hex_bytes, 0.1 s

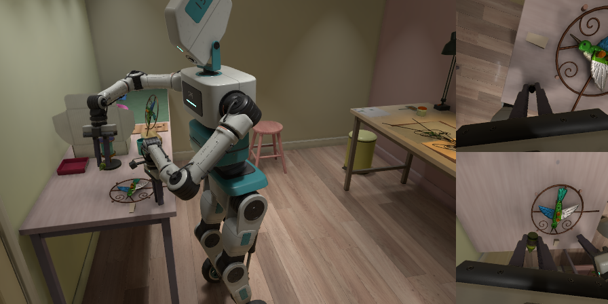R -542 643 1236, 3 96 -28, 100 -4 -2, 24. L -305 786 1161, 0 100 0, -59 0 81, 18. Base. Camera 1579, -1 43 90, 100 2 0

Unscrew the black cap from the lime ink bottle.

800800800800800800D50800800800800800800C4E800800800
